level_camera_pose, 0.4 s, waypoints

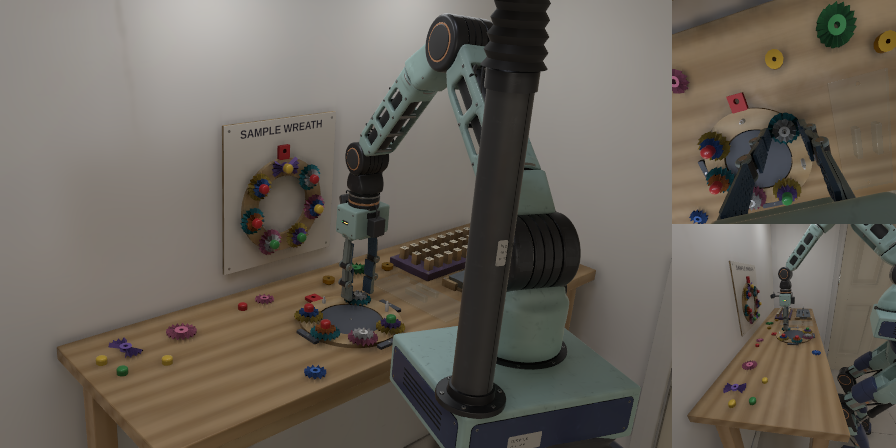R 79 669 1422, -1 100 -1, 76 1 65, 48. Base. Camera 1490, 2 35 94, 100 -5 0
R520667606499600499576501565048 B500500500

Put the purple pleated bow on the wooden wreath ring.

R520664606500600499576501565048
